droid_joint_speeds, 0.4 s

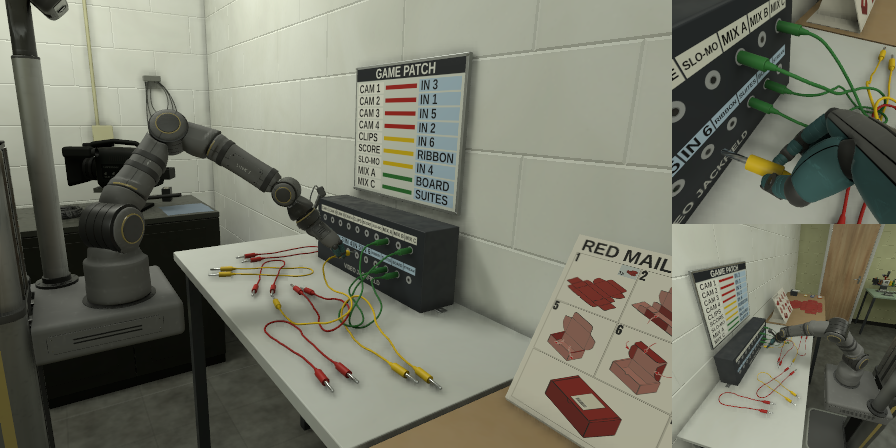R joints -42 38 -61 107 45 21 61, 577 -97 103, 58 30 -76, 9 -95 -30, 4, tips 13 28 104, 13 51 105, 5 38 53. Torso joints 534. Base. Camera -21 -1065 459, 50 83 -24, 86 -51 1

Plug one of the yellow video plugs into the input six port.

[0.07, 0.20, 0.08, -0.13, 0.07, -0.01, 0.16, 1.00, 0.000, 0.000, 0.000, 0.000, 0.000, 0.000, 0.000, 0.000, 0.000, 0.000, 0.000, 0.000, 0.000]
